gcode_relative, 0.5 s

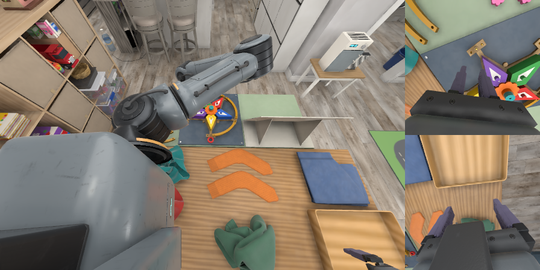R 628 -159 222, 14 2 -99, -2 -100 -2, 94. L 126 549 105, 0 0 -100, 58 81 0, 30. Base. Head 86 63. Camera 165 63 777, 3 45 -89, 100 -7 0

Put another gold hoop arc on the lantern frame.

T2 G91 G1 X-108.4 Y-36.5 Z-27.3 A-0.2 B-0.3 C15.2 S29.9
